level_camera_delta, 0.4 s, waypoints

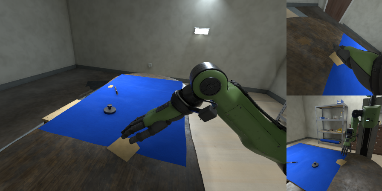R 58 286 284, 10 99 -3, -95 10 29, 30, tips 58 102 75, 27 142 98, 4 153 103, -18 144 98. Camera 939, 3 42 91, 100 -7 0

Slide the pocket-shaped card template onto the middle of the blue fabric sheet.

R500538500500500500499t498501500i501501499m500501499r500501499
